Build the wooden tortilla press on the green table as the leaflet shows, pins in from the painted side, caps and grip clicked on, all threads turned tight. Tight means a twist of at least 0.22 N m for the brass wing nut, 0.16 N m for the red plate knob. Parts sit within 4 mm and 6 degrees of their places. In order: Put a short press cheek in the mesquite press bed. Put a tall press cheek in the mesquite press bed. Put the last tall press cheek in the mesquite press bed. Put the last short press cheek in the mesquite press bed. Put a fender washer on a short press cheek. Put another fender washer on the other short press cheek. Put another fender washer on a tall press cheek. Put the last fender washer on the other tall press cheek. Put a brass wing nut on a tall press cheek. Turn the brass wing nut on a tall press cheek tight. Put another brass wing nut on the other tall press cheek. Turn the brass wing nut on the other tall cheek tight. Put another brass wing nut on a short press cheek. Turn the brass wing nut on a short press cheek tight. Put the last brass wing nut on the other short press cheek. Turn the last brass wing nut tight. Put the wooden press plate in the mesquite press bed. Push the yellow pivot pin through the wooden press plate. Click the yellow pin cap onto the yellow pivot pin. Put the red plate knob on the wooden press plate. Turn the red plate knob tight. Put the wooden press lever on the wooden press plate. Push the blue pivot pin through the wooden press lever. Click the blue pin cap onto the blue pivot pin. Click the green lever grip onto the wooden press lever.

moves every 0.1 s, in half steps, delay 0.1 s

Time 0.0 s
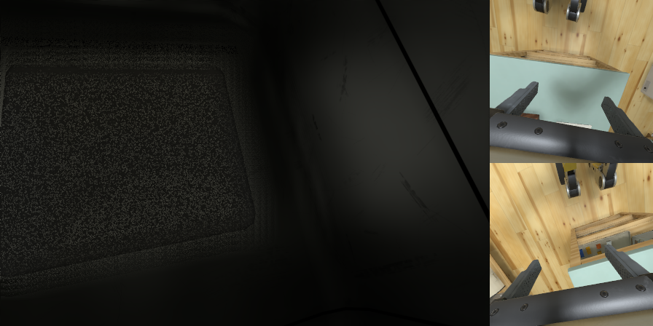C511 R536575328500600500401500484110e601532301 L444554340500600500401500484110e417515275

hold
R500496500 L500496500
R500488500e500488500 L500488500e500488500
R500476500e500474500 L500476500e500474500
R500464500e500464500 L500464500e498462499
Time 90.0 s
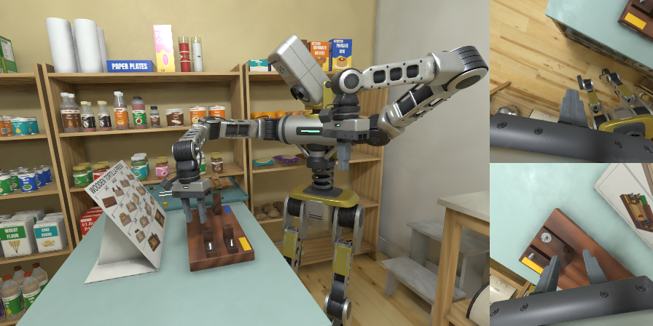C511 R459584436509600499409509539040e464519505 L564544416500600500457500590000e635483420

R431500584503522486500
R435502587503522486500e473498574
R438500590501522488500
R442498592501522490500
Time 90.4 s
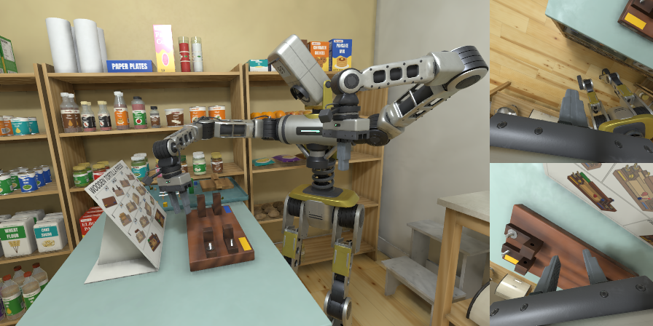C511 R444584454519598498417517554040e456519522 L564544416500600500457500590000e636483420

R447500596502522490500
R449500596502522492500
R453500597501520494500
R456500600501520494500
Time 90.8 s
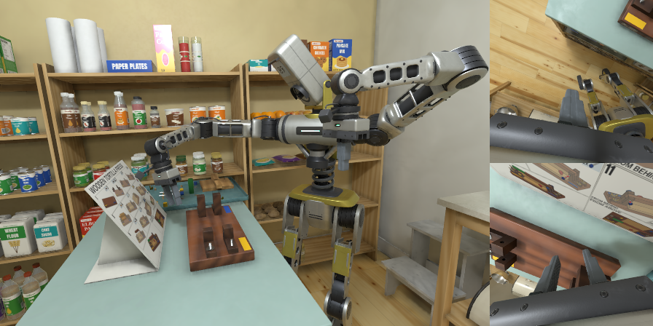C511 R433584475524597495429522567040e453520539 L564544416500600500457500590000e635483420

R459500603501520494500
R461500604503520497500
R466500603503520497500
R470500604502520499500
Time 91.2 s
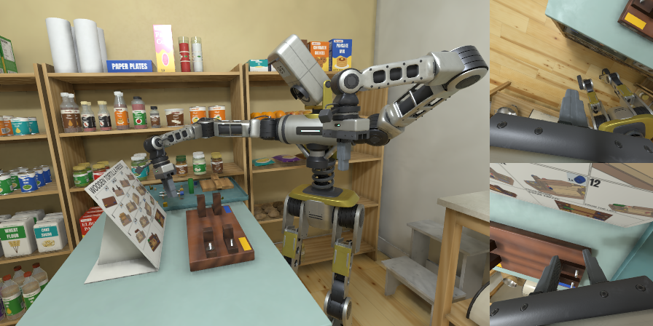C511 R425584497526596492440523577040e453521556 L564544416500600500457500590000e635483420

R471500606502520499500
R474500609502520499500
R479500608504520501500
R481500609504520501500
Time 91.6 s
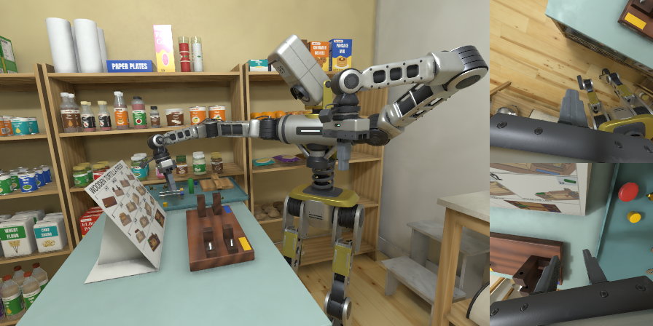C511 R419584520526596489453523585040e457523572 L564544416500600500457500590000e635483420

R485500610504518501500
R485500610505518503500
R489500611505518505500
R492502612505518505500
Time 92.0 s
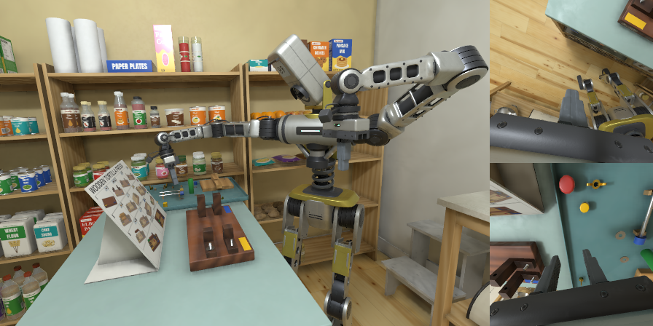C511 R416584543522597489465519592040e464525585 L564544416500600500457500590000e635483420

R497502611505518505500e540518547
R499502611507518506500e538520545
R499500611507518506500e541516541
R503500612509518506500e540514537
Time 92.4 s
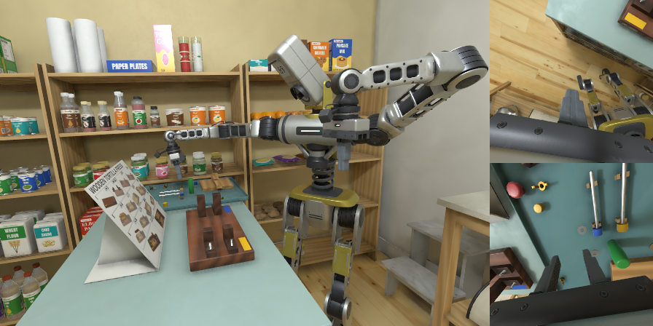C511 R415584567517598489477515596040e473529596 L564544416500600500457500590000e635483420

R507500611508518508500
R509502612508518510500
R513502613510516511500
R515502611510516511500e544510530
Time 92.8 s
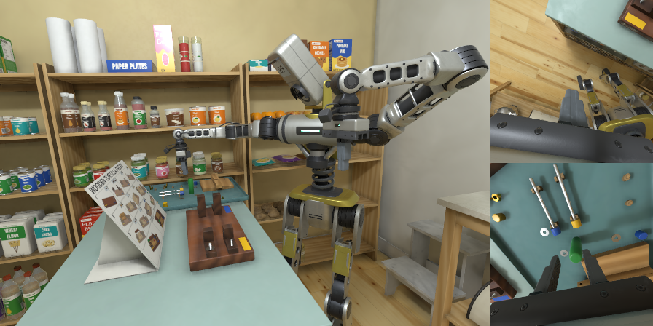C511 R417584591509599493489508599040e482531604 L564544416500600500457500590000e635483420

R515514603510516511500
R514530592508514510500
R510546568506510508500
R505558545505506505500
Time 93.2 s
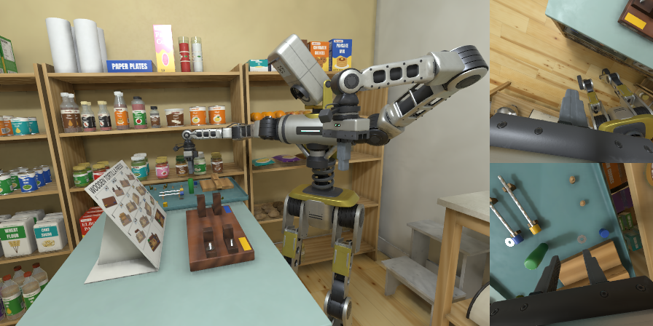C511 R420589612501600498500502600040e491533609 L564544416500600500457500590000e635483420

R503560521e504522499
R500554508500502500500
R500534502500502500500
R500512498
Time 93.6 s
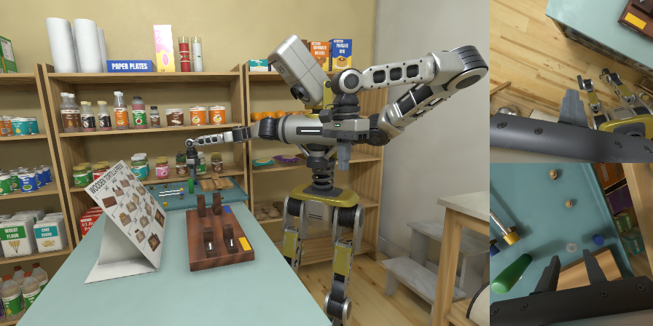C511 R421601616500600500502500600040e492536609 L564544416500600500457500590000e635483420

R500502498
R500500500
hold
R500510500
R504524501
